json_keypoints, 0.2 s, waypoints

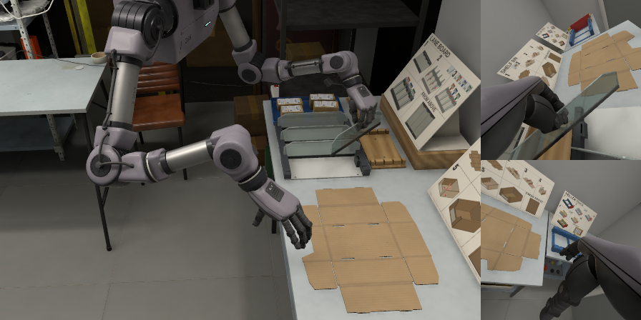R 468 -407 270, 0 0 -100, 100 0 0, 96, tips 15 -12 123, 26 105 124, 5 106 125, -16 106 122, -40 102 103. L 528 269 158, 4 -5 -100, -81 58 -6, 0, tips 15 -41 124, 21 -53 126, 5 -52 125, -11 -50 122, -28 -48 109. Base. Camera 685 -1134 1016, -32 74 -59, 93 38 -2
{"right": {"points": [467.8, -406.8, 390.1, 409.7, -406.8, 270.1, 525.7, -406.8, 270.0], "thumb": [15.0, -12.0, 123.1], "index": [25.9, 105.4, 124.4], "middle": [5.0, 106.3, 125.3], "ring": [-16.1, 106.2, 121.7], "little": [-39.7, 102.0, 103.2]}, "left": {"points": [523.7, 274.5, 277.8, 520.0, 274.9, 157.4, 536.2, 263.2, 158.5], "thumb": [14.9, -41.2, 123.8], "index": [20.9, -53.2, 126.4], "middle": [5.0, -51.7, 124.7], "ring": [-11.0, -49.6, 121.7], "little": [-28.2, -47.5, 108.9]}, "base": [0.0, 0.0, 0.000]}

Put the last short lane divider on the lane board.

{"right": {"points": [467.6, -406.4, 389.7, 409.6, -406.4, 269.8, 525.6, -406.4, 269.7]}, "left": {"points": [498.7, 239.1, 273.7, 494.1, 238.7, 153.4, 506.9, 223.3, 154.6], "thumb": [21.8, -81.9, 98.4], "index": [18.9, -24.3, 111.4], "middle": [5.0, -41.9, 119.0], "ring": [-11.2, -45.8, 119.3], "little": [-28.4, -45.8, 108.5]}}
